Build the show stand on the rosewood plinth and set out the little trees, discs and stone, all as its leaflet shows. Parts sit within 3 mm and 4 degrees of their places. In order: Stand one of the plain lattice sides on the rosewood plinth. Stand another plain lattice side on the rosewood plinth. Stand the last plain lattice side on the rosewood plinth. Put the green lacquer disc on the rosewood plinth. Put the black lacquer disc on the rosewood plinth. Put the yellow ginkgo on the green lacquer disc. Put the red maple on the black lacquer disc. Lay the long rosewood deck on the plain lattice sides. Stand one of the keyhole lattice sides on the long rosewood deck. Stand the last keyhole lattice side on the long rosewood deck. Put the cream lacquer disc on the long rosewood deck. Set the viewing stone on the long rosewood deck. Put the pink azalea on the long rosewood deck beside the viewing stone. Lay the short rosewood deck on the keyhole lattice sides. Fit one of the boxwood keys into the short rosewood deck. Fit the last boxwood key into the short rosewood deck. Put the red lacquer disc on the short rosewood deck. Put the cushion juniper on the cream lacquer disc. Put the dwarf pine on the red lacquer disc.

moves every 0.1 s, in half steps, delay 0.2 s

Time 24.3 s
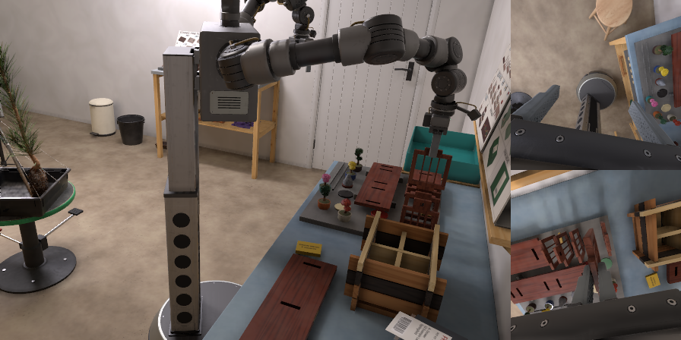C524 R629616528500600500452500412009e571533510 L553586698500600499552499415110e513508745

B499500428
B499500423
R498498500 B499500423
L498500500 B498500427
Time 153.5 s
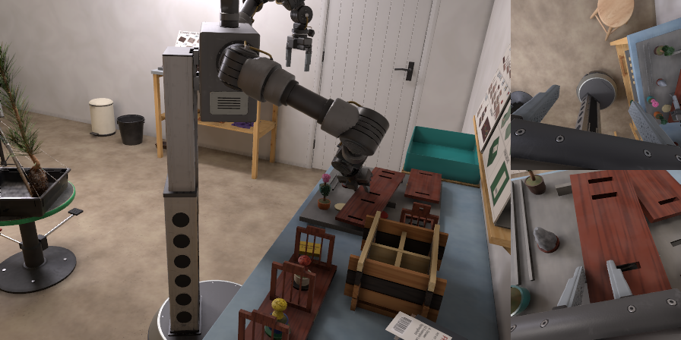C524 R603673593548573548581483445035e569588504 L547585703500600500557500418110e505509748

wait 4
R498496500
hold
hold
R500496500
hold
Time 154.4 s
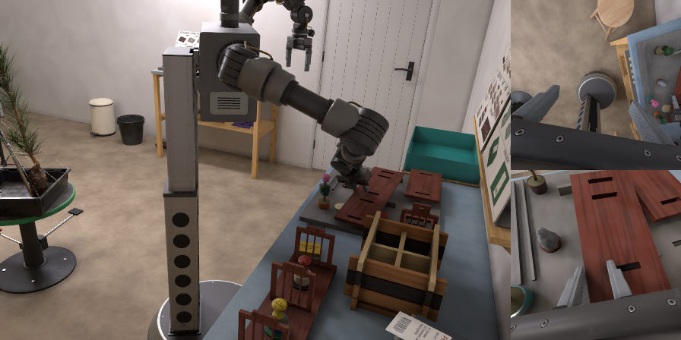C524 R602673594548573548582483445035e569588504 L547585703500600500557500418110e505509748

hold
R501498506e507494511
R505498513498500500500e513488519
R509496520496498501500e516490529
R510496522495498503500
R513496526495500503500
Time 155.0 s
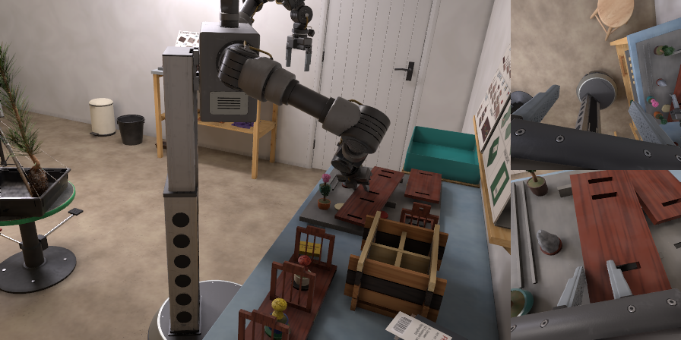C524 R603673596547575547582483445035e571587507 L547585703500600500557500418110e505509748

R513496526495502503500
R513496526494502501500
R510496524494500501500
R511498526496500501500
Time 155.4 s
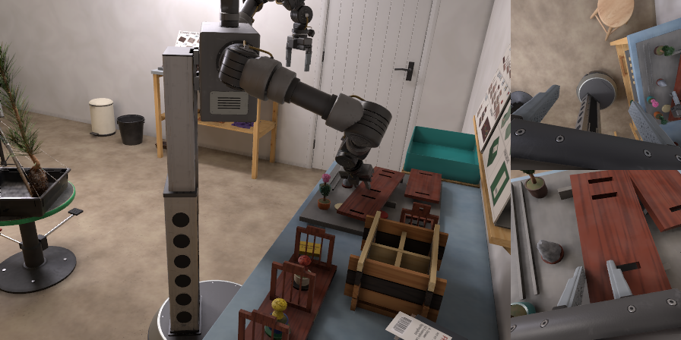C524 R606673601545577545582484445035e574586514 L547585703500600500557500418110e505509748

R513496528496502501500
R516498529496502501500
R517496533496500501500
R517498535
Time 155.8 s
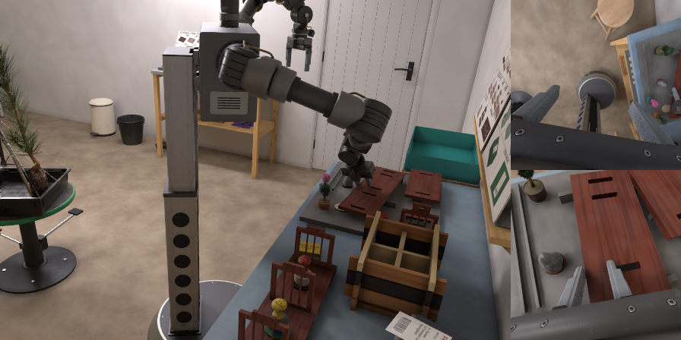C524 R608673606543579543582485445035e576585521 L547585703500600500557500418110e505509748

R519496541
R521496542
R522496544500502498500
R522496544
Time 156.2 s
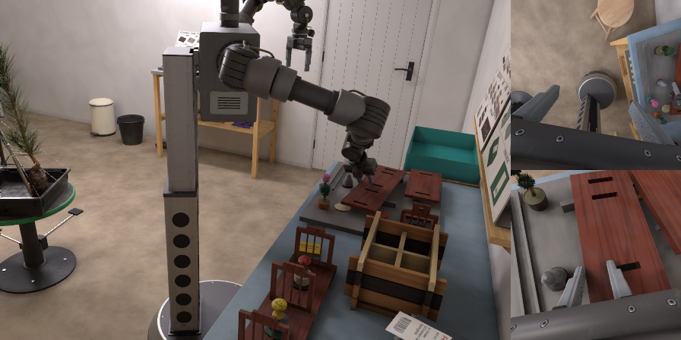C524 R612674614543580542582485445035e578586529 L547585703500600500557500418110e505509748

R522496544
R522496544
R522498544
R521498542
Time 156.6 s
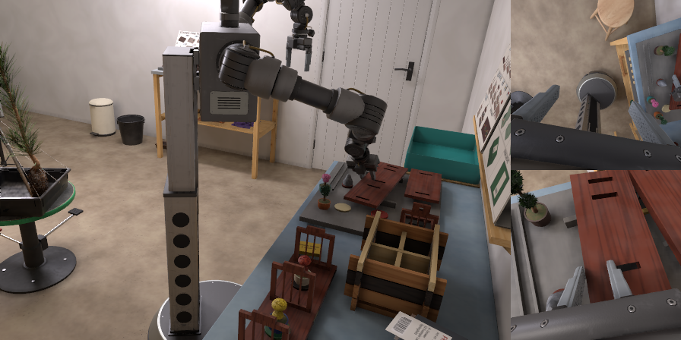C524 R617674624543580542582485445035e579587539 L547585703500600500557500418110e505509748

R522496544
R521496540
R518496537
R513496526500500498500
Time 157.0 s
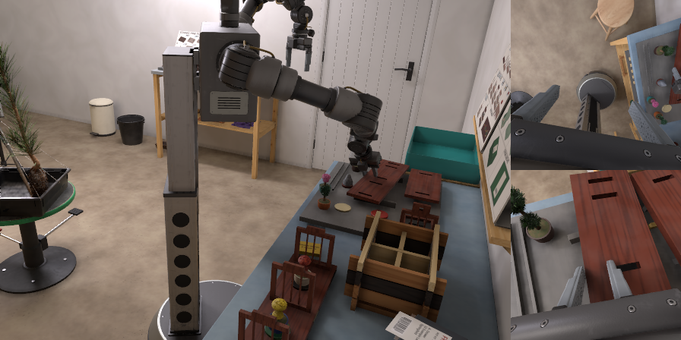C524 R622674632543580541582485445035e578588548 L547585703500600500557500418110e505509748

R509494518
hold
R500496502
hold
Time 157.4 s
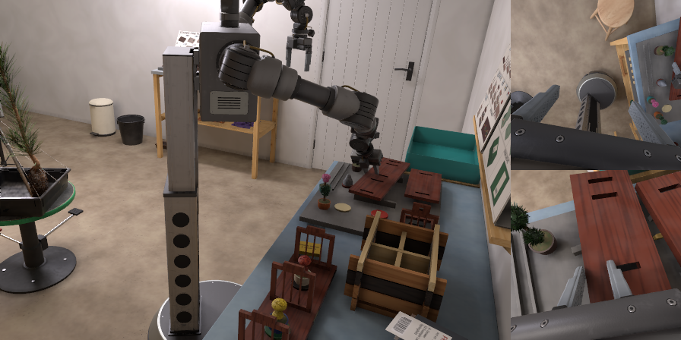C524 R623674636543580542582485445035e578588553 L547585703500600500557500418110e505509748

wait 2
R500498498
R500500498
R501502498
R501504498
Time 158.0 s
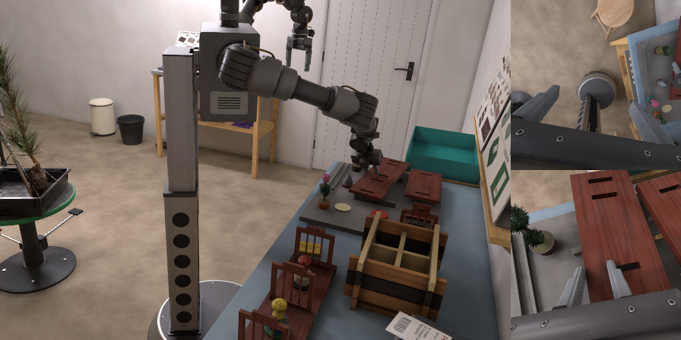C524 R623674636543580542582485445035e577588553 L547585703500600500557500418110e505509748

R501504498
R500502500
hold
R498498500
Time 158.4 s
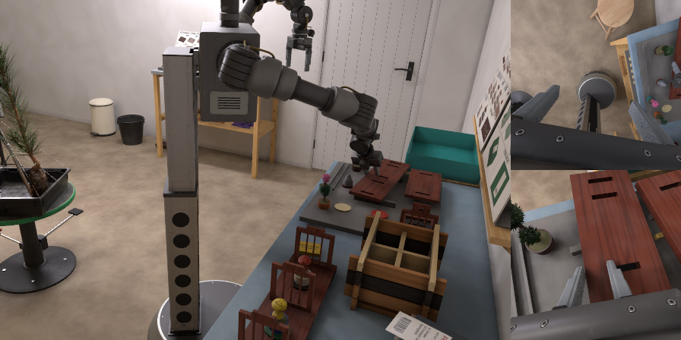C524 R624676635543580542582485445035e577589554 L547585703500600500557500418110e505509748

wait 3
R500500498500500500510
R500500498500500500508
hold
hold
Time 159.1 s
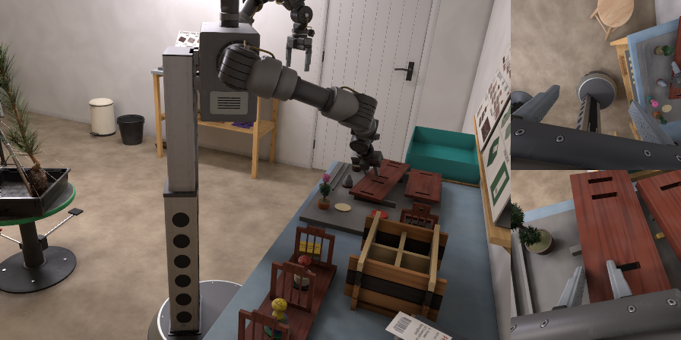C524 R624676635542580542582485445035e577589554 L547585703500600500557500418110e505509748

R500500500
hold
hold
hold
R500486500
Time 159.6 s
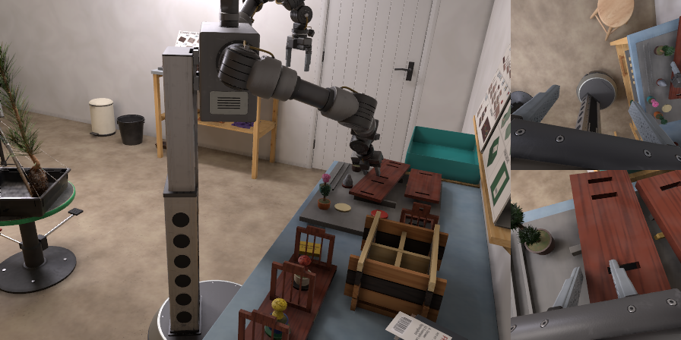C524 R624676635543580542582485445043e577589554 L547585703500600500557500418110e505509748

R500472500
R501456498502502501500
R500456492503506503487
R500462477508516506500
R501474465515528509500e506492459
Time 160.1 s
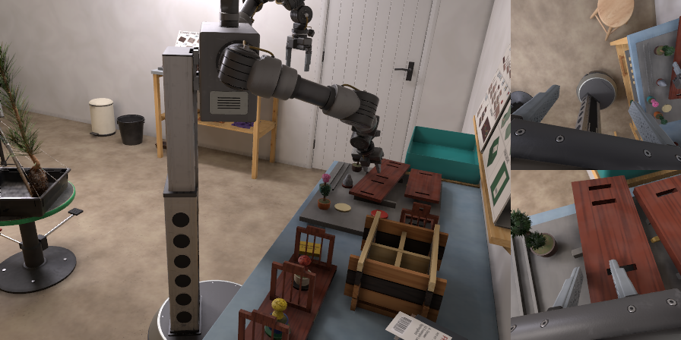C524 R624670635543580542582486444043e579585551 L547585703500600500557500418110e505509748

R504482451518536512500
R504482451519538512500
R504482451519538512500
R504482451519538510500
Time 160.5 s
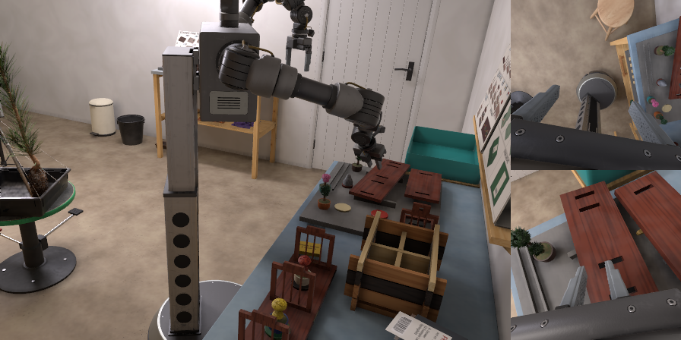C524 R625664627546579541568498427030e579584542 L547585703500600500557500418110e505509748

R504482451519538510500
R504482451519536510500
R504482450519536510500
R506480449519538510500
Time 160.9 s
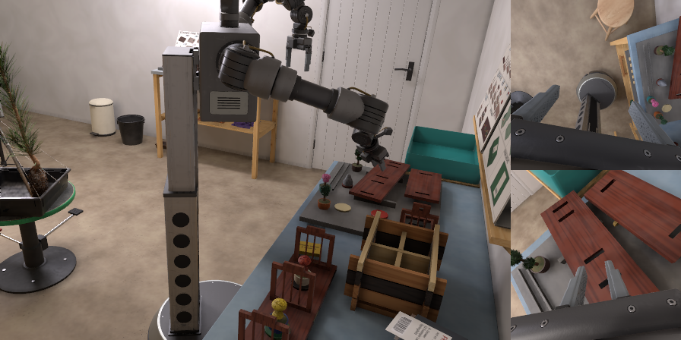C524 R625661617551577538546513412030e578586531 L547585703500600500557500418110e505509748

R504482450521538509500
R504484450520538507500
R504482451520538505500
R506480451517538504500
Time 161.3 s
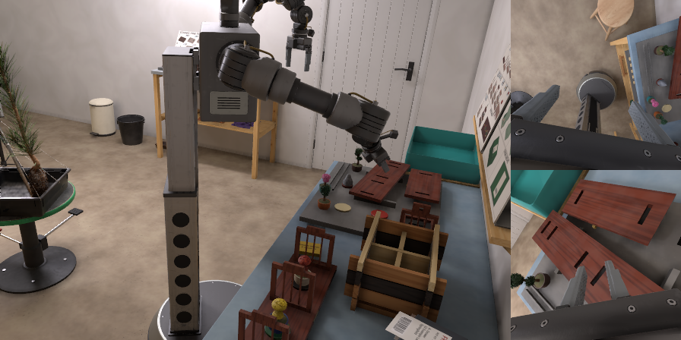C524 R626657609555575536525526407030e576588521 L547585703500600500557500418110e505509748

R506482449516538504500
R505482447515538502500
R506482449517538502500
R505482447516538500500
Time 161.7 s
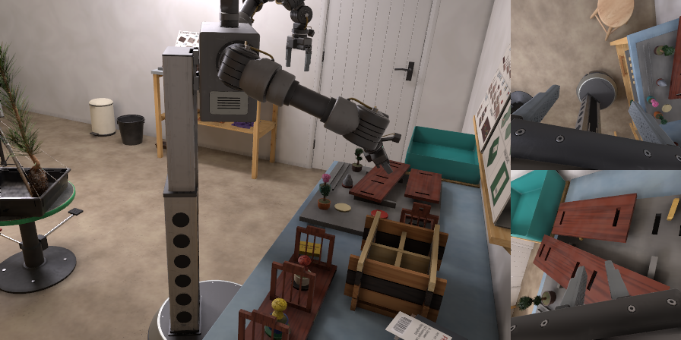C524 R627654599562573529499538407030e573590514 L547585703500600500557500418110e505509748

R503482448516538500500
R505480447516538500500
R503482448516538500500e490504478
R505482447516538500500e491504482
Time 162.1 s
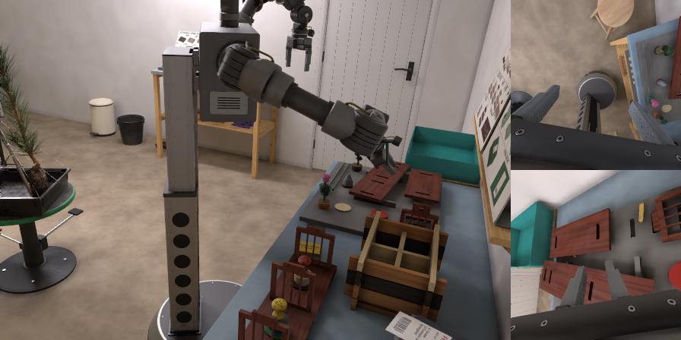C524 R628650587568570520473549417030e570592509 L547585703500600500557500418110e505509748

R505484447518538497500e489506482
R505484445518538497500
R503486446518538497500
R505486447517536496500
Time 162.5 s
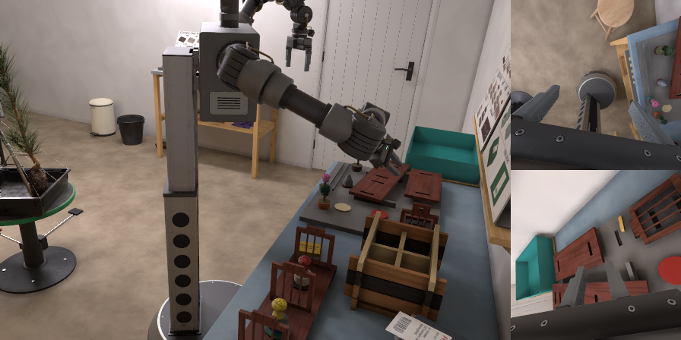C524 R629646576573568510454559433030e568593504 L547585703500600500557500418110e504509748

R505486445517536496500
R503486446515538496500
R503486446517538496500
R504488450517536494500
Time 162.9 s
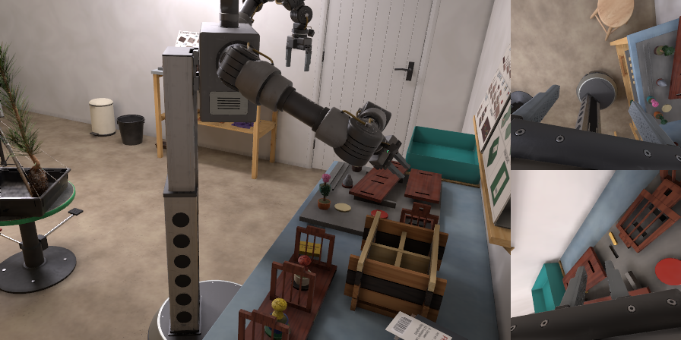C524 R629644567576565501443566451030e565596502 L547585703500600500557500418110e504509748

R504488450515534494500
R504490458513530495500e505498511
R503490464513528495500e535434508
R503490462513528493500e553380507
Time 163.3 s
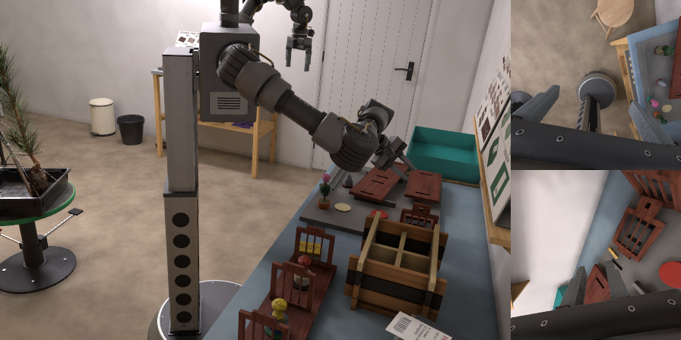C524 R630641557577563490437573474030e564599503 L547585703500600500557500418110e505509748

R503488456511530493500e558366516
R502490450513532495500e545376523
R503486446515534492500e535390532
R502486442516536490500e529402534
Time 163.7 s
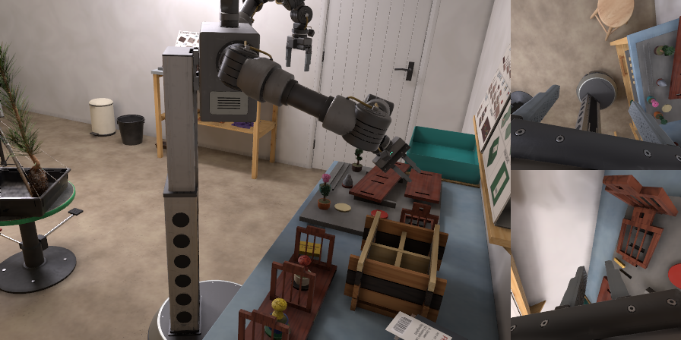C524 R630639550577560481437577492030e573576505 L547585703500600500557500418110e505509748

R502486444516538490500e523422540
R502488442518538489500e515434533
R500490444516538490500e512450530 Le500500500
R501496446515536488500e509464527
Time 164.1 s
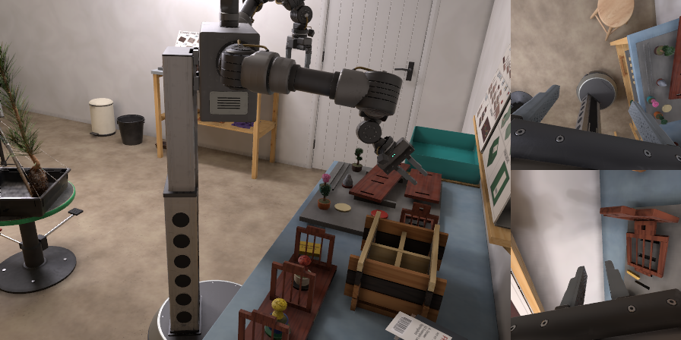C524 R631637538575558469444581515030e578560511 L547585703500600500557500418110e504509748

R501496448515536486500e509474527
R500504451513532486500e508486523
R500502459510528489500e503490514
R501502471507520494500e502494510 Le500498502
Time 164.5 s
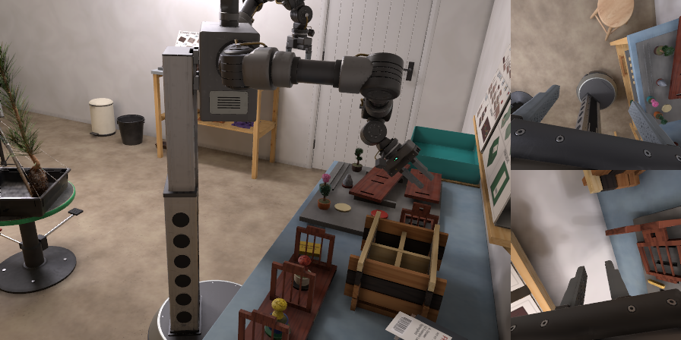C524 R631636526571555456459583538030e579554515 L547585703500600500557500418110e505509748

R497504482505512497500e501498506
R498502490
R499496496501502498500
hold
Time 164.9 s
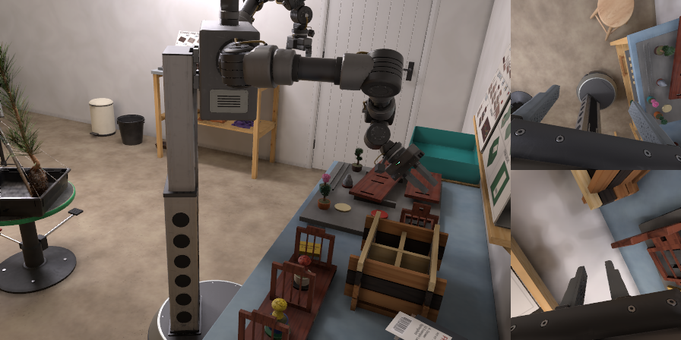C524 R631637522569554451466583545030e579553517 L547585703500600500557500418110e504509748

hold
hold
hold
hold
B499500498
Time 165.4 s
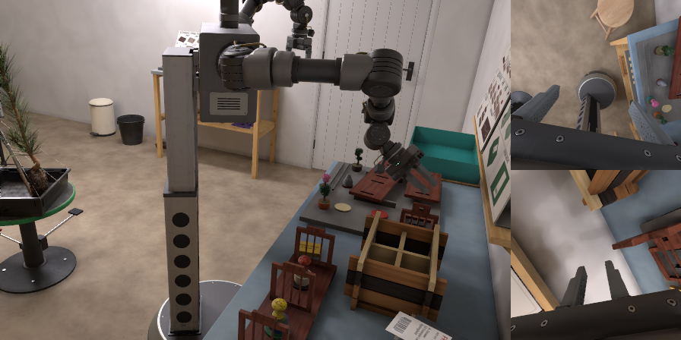C524 R631636522569554451467583545030e579553517 L547585703500600500557500418110e504509748

B496500493
B492500485
B489500477
L497498497 B485500470
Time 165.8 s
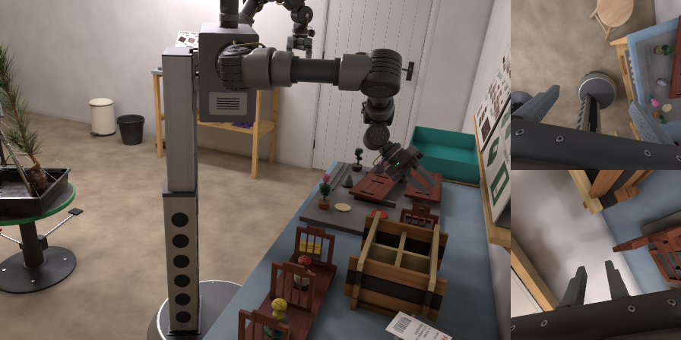C524 R628636519568554450468583545030e576553514 L548585702500600500556500417110e506509747

R497498497 B482501464
R497500497 B478501457
B475501451
R498500499 B472501446
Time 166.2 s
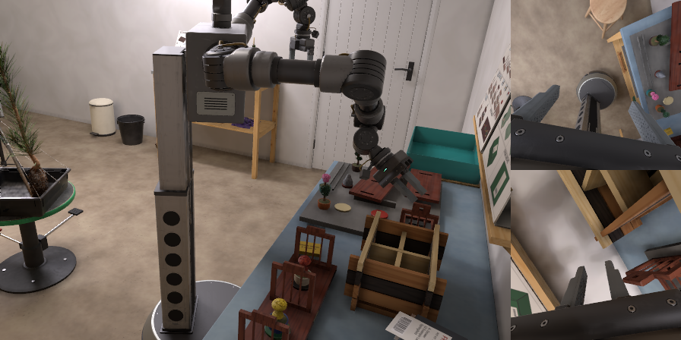C524 R611636502562554443473583549030e559553503 L550585692500600500547500412110e513509742

L498498499 B469502439
R496498499 B467502434
B464502430
R498498499 B461503426
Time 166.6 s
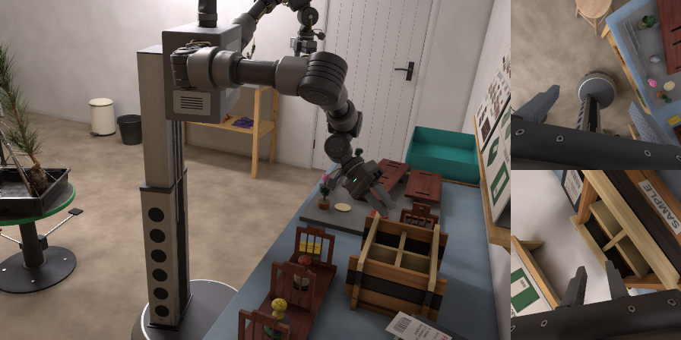C524 R579636479552554433481583552030e528553488 L551585676500600500531500405110e523509732

L498500500 B460503422
R498498500500502500500 B458503419
B457503417
B456504414
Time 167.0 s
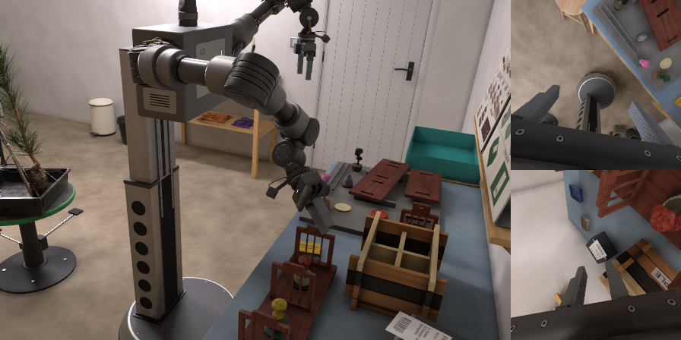C524 R525636455533554423495583556030e484553478 L547585653500600500507500400110e533509716

R498498500 B455504412
R498498500 B454504411
B455504413
B454504411
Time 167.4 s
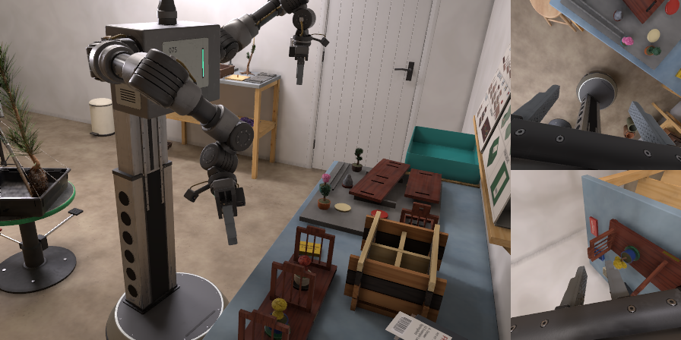C524 R474636445515554417508583555030e433553478 L539585634500600500485500401110e540509696

B455504413
B455504413
B457504417
B457504418
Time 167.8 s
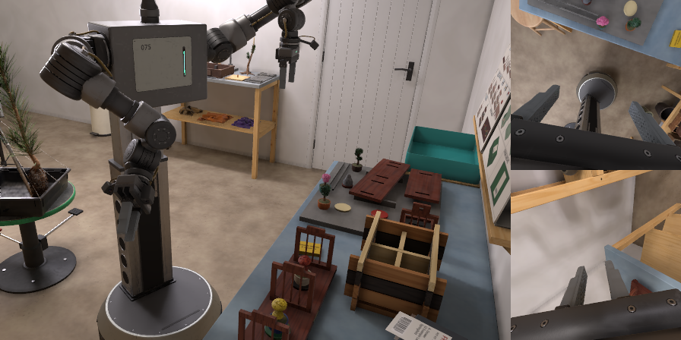C524 R414636449494554416522583552030e383553491 L525585615500600500460500408110e541509675

B459504422
B462503427
B464503431
B467503436
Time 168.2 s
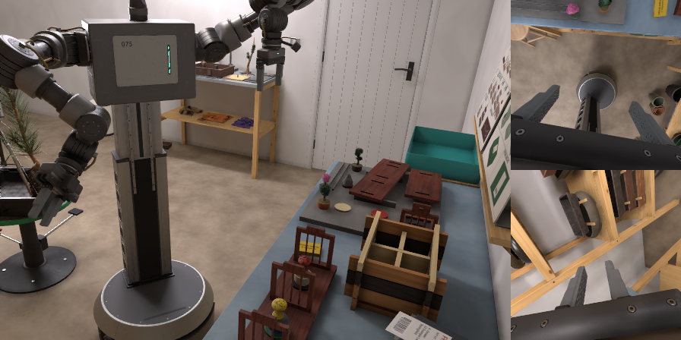C524 R363636466475554420533583545030e342553513 L509585602500600500440500420110e538509656

R504500499 B469503440
B472502446
L502500501 B475502453
B478502459
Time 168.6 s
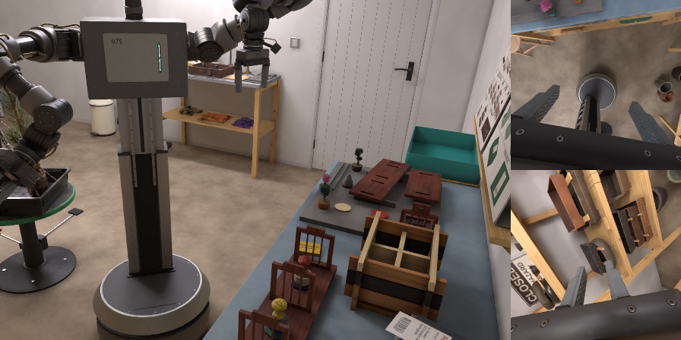C524 R323636488459554426541583538030e314553537 L493585594500600500426500433110e533509642

R504500499 B481502464
B485501471
B488501479
B492501485
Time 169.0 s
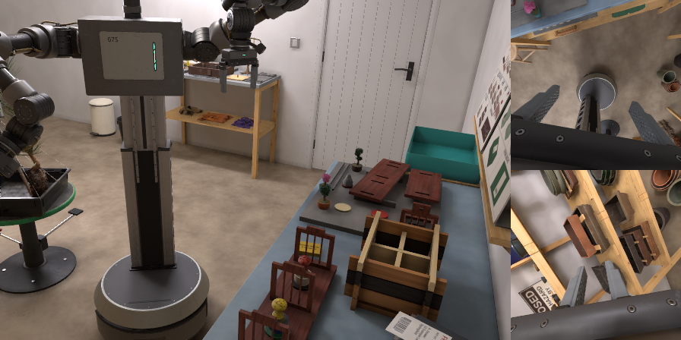C524 R305636503452554431545583534030e300554553 L484585591500600500419500441110e529509635

R503500497500498502500 L502502501 B496501490
L502500501 B499501497
B501501502
B502501509
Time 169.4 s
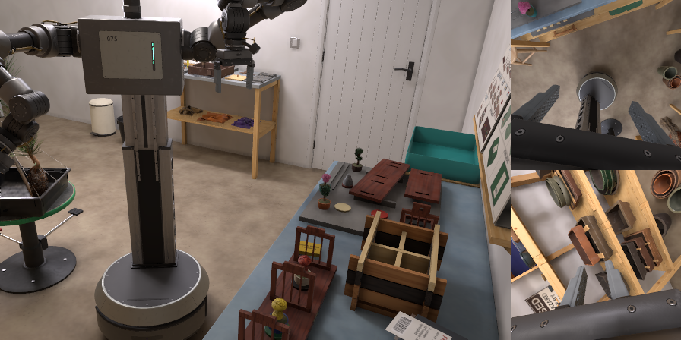C524 R303636506451554431544583534030e297554557 L483585591500600500418500442110e528509634

B503501515
B503501522
R502498500 B504501528
B505501534
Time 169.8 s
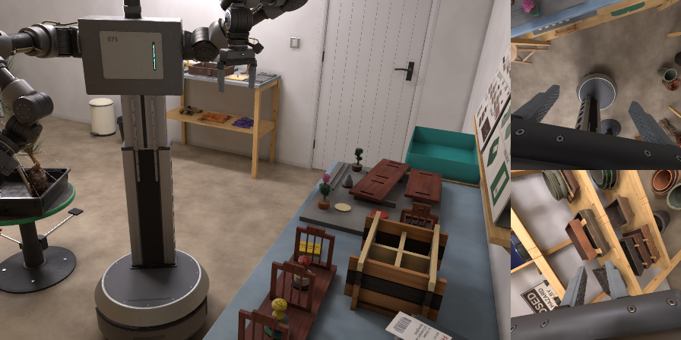C524 R312636500455554429542583536030e302554553 L487585595500600500422500438110e529509639

R504500499 L502502501 B506501539
B506501545
B506501549
L500498502 B507501556
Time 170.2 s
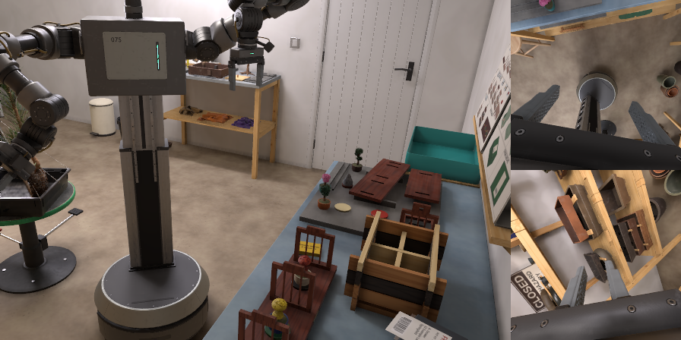C524 R330636491462554424538583540030e317554542 L495585604500600500428500430110e533509653

R500498502 B508501560
R502498501 B509502563
B509502567
R502500500 B510502572
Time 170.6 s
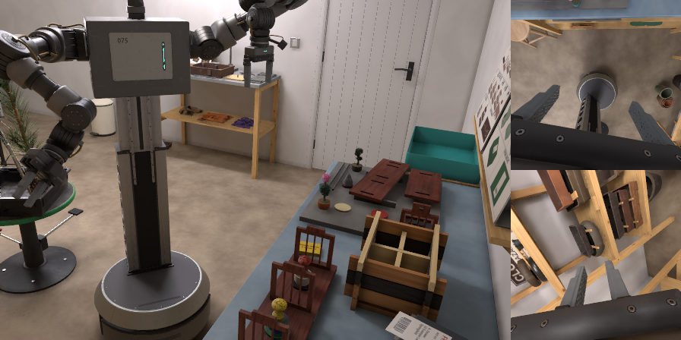C524 R368636480478554418530583547030e341554529 L507585623500600500444500417110e534509676

L500500502 B510502574
B510502579
B510502581
R500498502 B511502583
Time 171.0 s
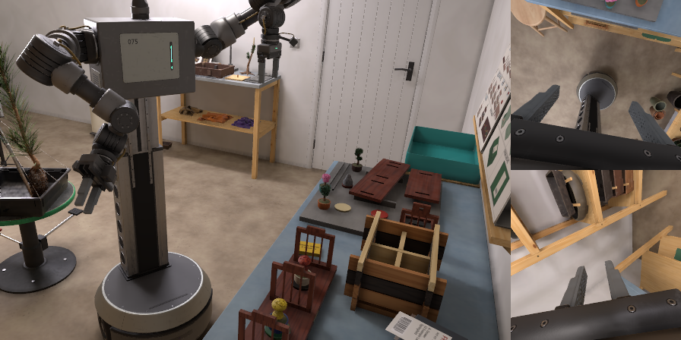C524 R412636476497554416519583552030e374554518 L516585647500600500463500407110e531509704

R500498502 B511502587
B511502586
B511503588
L499500502 B511503587
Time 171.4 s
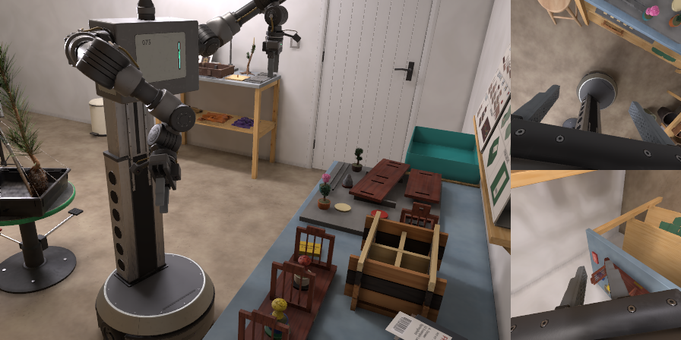C524 R455636483515554417507583555030e414554515 L519585672500600500484500401110e520509734

B511503588
B511503590
R500500502 B510503588
B510503589
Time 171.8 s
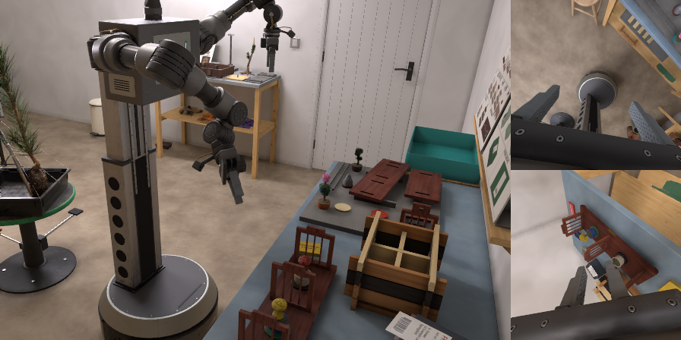C524 R502636502536554424493583555030e454554522 L516585701500600500510500400110e501509761

B511503588
B511503585
B511503585
B510503581
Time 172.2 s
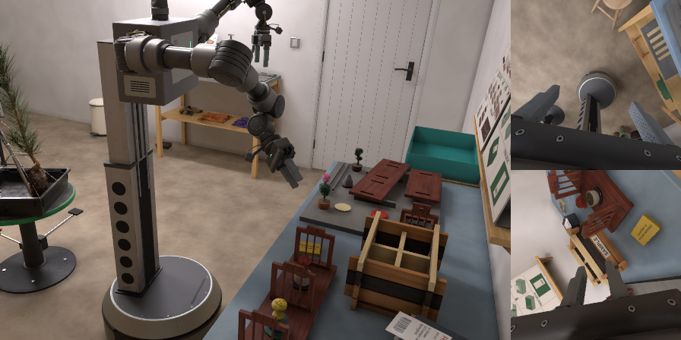C524 R547636536556554437477583551030e491554540 L504585731500600500538500407110e476509782

B510503576
R498498499 B509503575
B509503572
L500500498 B509503568
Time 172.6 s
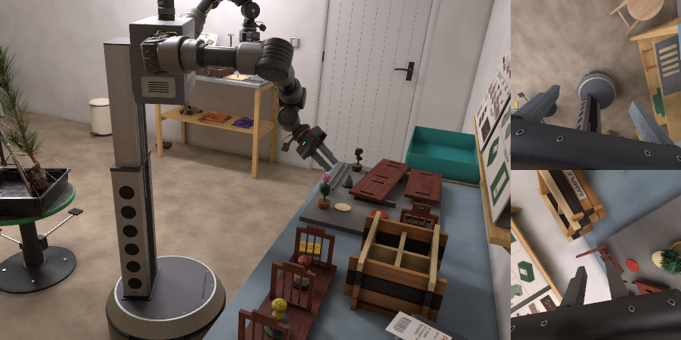C524 R571636566567554449468583545030e519554562 L491585749500600500555500416110e450509795

B509503564
R500500498 B508503559
B507503554
L500498498 B506503548
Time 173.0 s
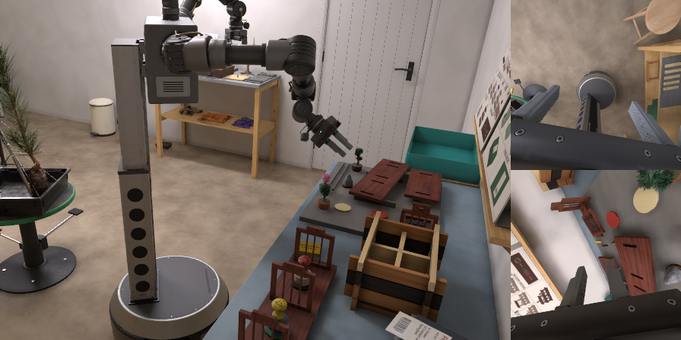C524 R588636599575554462460583538030e537554585 L475585764500600500570500428110e426509801

B506503544
B505503539
R500500498 B504503534
B503503527
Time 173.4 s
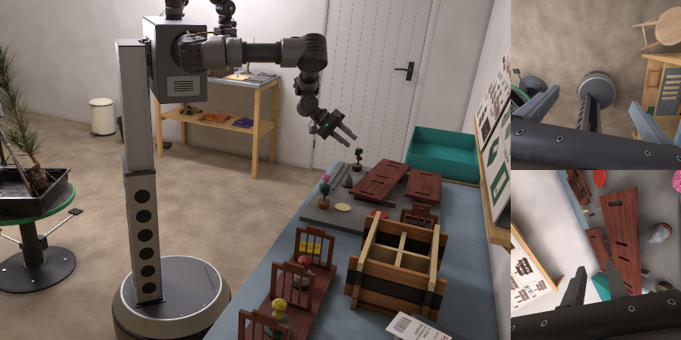C524 R596636622580554472456583533030e548554603 L463585772500600500578500438110e410509803

R499500496 L501500498 B503503522
B502503516
R501500496 B501503509
hold
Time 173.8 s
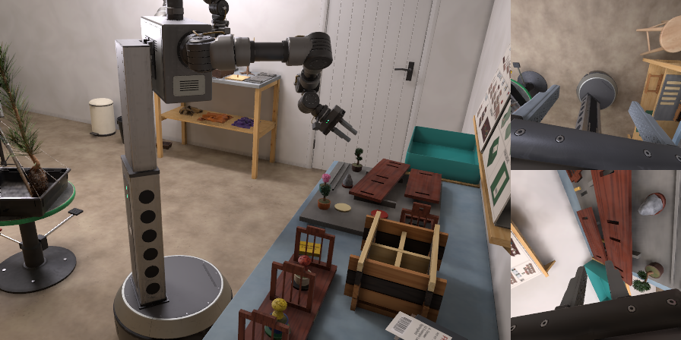C524 R599636634581554477454583530030e552554611 L457585775500600500582500443110e402509803

hold
hold
hold
L500500500
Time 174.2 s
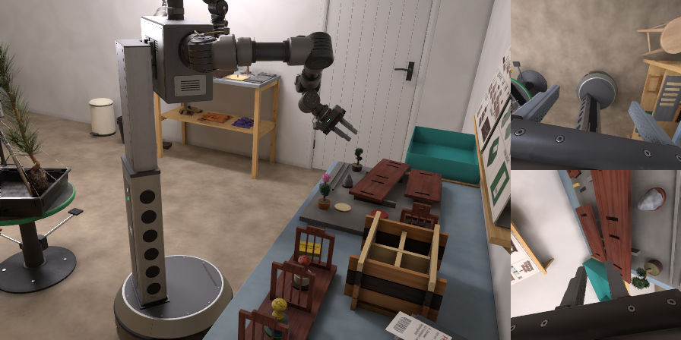C524 R599636635581554478453583530030e552554612 L457585775500600500582500443110e402509803

hold
hold
hold
R505510497497500497540 B500500500
R513522495496500491540
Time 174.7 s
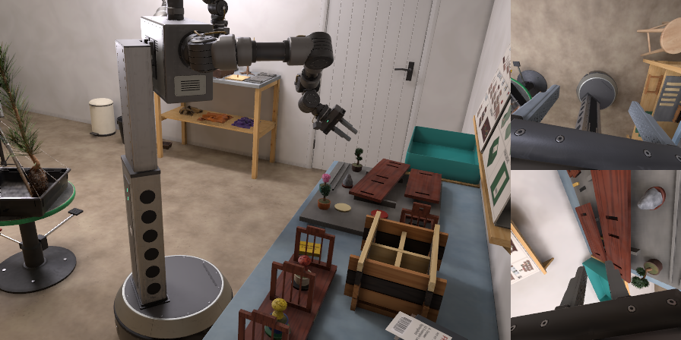C524 R599636635581554478453583530030e552554612 L457585775500600500582500443110e402509803

R527544493489500482540
R539562490485500475537
R542574487483502473500
R540576488483502473500e480612536
